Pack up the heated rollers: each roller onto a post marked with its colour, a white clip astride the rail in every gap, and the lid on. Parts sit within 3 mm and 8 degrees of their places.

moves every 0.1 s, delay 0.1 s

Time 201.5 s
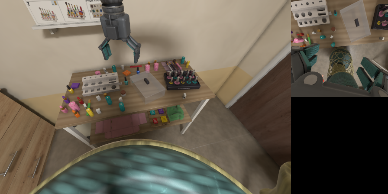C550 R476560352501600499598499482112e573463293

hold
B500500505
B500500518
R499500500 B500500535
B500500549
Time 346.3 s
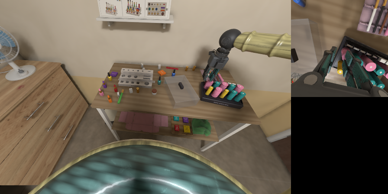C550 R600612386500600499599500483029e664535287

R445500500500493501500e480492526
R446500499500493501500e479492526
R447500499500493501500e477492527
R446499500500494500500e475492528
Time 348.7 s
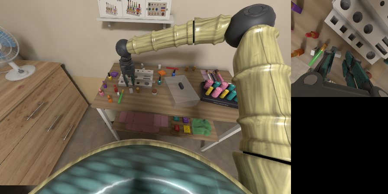C550 R473624386501600500595499530029e581530347

hold
R501500500
R501500500
hold
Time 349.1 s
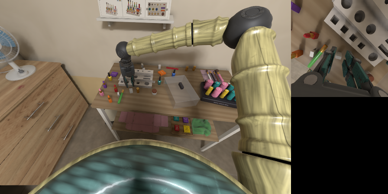C550 R473626386500600500595500530029e581531347

hold
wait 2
R501500499
hold
hold
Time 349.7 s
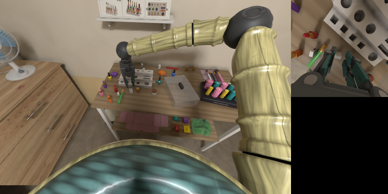C550 R473626386500600500595500530029e581531347

hold
R500508500500499500508
R500515500500498500500
R499517500
R499514499e501509503
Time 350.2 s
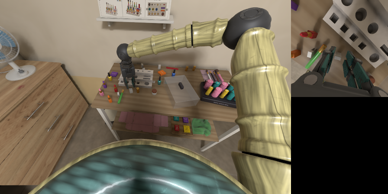C550 R473629386500600500595500531037e580532348

R500508499
hold
hold
hold
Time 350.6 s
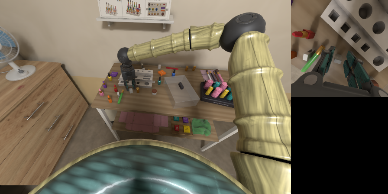C550 R473633386500600500595500532037e580535349

R500500500500500500475
hold
hold
hold
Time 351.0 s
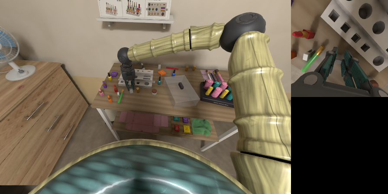C550 R473633386500600500595500532021e580535349

hold
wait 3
R499494500
R499483500
R501470499e505486494
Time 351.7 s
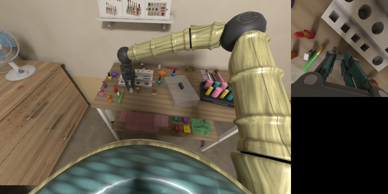C550 R473631386500600500595500532021e580535349

R505458499500501500500e509481491
R514454501499502500500e515478488
R526456502498503499500e523480486
R538467503498504499500e531485485
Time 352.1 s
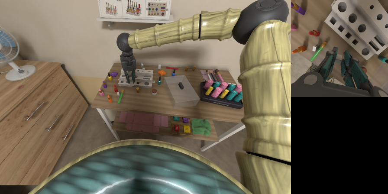C550 R477613386500600500595500530021e584526345

R547479504498505499500e536490484
R552488504497506498500e538495484
R553495504497506498500e538499484
R554499504497506498500e537501484
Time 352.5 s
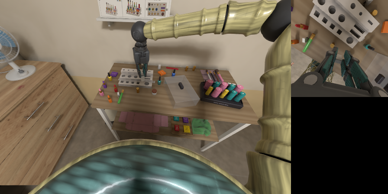C550 R498605387502600496598499522021e600522338

R554500504497506498500e536502483
R554500504498506497500e534502483
R553501503498506497500e532502482
R553501503497507497500e530502482
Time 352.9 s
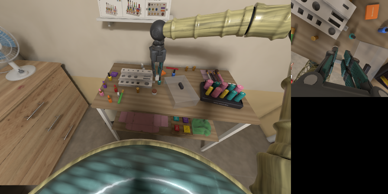C550 R521605389504600493599497513021e616523330

R553501504497507497500e529503482
R553501504498507497500e528503481
R553501504498507497500e526503481
R553500504498506497500e524503481
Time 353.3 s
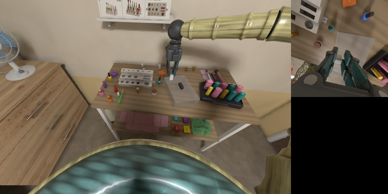C550 R545605390506599489600494503021e629524321

R553500504497506497500e523504482
R553500503497507497500e521503482
R553500504498507496500e520503482
R553500504499506496500e519504483
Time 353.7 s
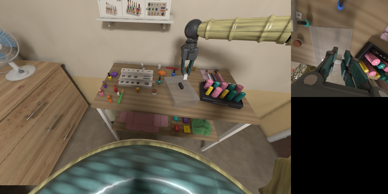C550 R568605392508598484599490493021e640525313

R553500503498506497500e518504483
R553500503498506497500e516504484
R553501503498506497500e515505485
R553500504499506497500e514505486
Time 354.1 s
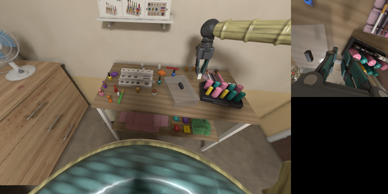C550 R591606393511598481598486484021e648527305

R554500503499505496500e513505487
R553500503499504497500e512505488
R553501503499504497500e511505488
R552502502499504497500e509506491
